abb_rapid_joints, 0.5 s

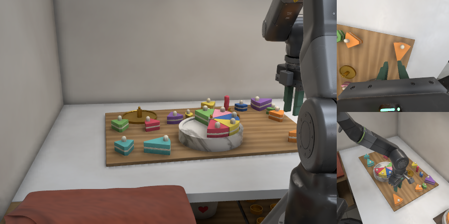R joints 55 39 91 0 50 64, 281 -428 99, 0 0 -100, -88 48 0, 26. Torso joints 445. Base. Camera -46 599 462, 56 -76 -34, -80 -59 0
MoveAbsJ [55.0,38.8,90.8,0.3,50.4,63.5], vmax, fine, tool0;
g_MoveTo 26.0;
Set_torso [445.1];
Set_base [0.0,0.0,0.0];

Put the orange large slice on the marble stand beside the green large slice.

MoveAbsJ [61.1,40.9,92.2,-0.1,47.1,73.7], vmax, fine, tool0;
Set_base [-0.1,-0.1,0.0];
